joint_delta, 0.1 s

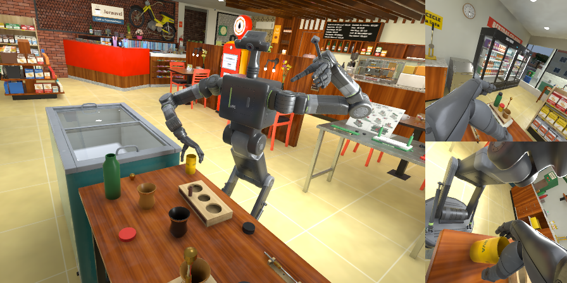R joints 40 56 -67 117 -86 65 88, 273 -136 74, 20 19 -96, -70 71 0, 84, tips 15 -2 124, 21 97 125, 4 96 125, -12 97 122, -28 98 106. L joints 85 120 -24 139 92 -68 106, 266 375 605, 79 -37 -48, -52 -83 -22, 96, tips 15 12 123, 21 -106 124, 4 -106 125, -13 -107 122, -28 -104 102. Torso joints 373. Base. Camera 1168 692 703, -73 -56 -38, -64 76 10

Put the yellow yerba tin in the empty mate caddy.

R500500500500500500500492t500506500i500494500m500495500r500495500l501498501
